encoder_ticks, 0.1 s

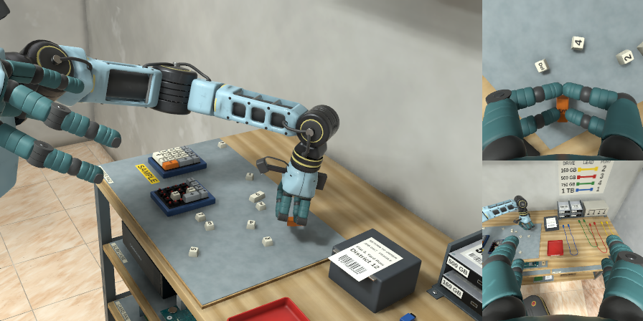R joints 77 36 -29 122 84 -84 112, 430 -33 464, 48 74 -48, 84 -55 -1, 112, tips 19 -66 131, 19 66 131, -19 66 131, -19 -66 131. L joints 40 67 -37 73 -104 99 115, 433 505 46, -17 -8 -98, -46 89 0, 0, tips 19 7 108, 19 -7 108, -19 -11 109, -19 11 109. Torso joints 714. Base. Camera 805 -400 705, -41 78 -48, 87 49 5
2926,2453,1717,3434,3002,1092,3322,112,19,-66,131,19,66,131,-19,66,131,-19,-66,131,2499,2813,1623,2879,869,3173,3357,0,19,7,108,19,-7,108,-19,-11,109,-19,11,109,714,0,0,2048

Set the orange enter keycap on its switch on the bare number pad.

2926,2453,1717,3434,3002,1091,3322,112,19,-66,131,19,66,131,-19,66,131,-19,-66,131,2472,2857,1625,2938,894,3176,3287,0,19,6,107,19,-6,107,-19,-8,107,-19,9,107,714,0,0,2048
